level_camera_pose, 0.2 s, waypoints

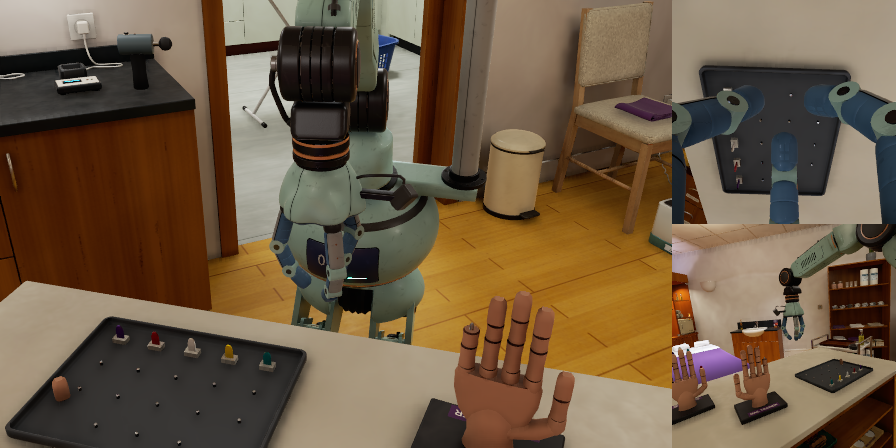R -9 438 672, 2 100 1, -68 2 -74, 29, tips 0 -22 146, 20 11 147, -19 11 146. Base. Camera 684, 1 48 88, 100 -1 0
R498609418502600501432502426029t500500500i500500500m500500500 B500500500

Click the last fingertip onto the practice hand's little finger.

R485613420501600501439501421029
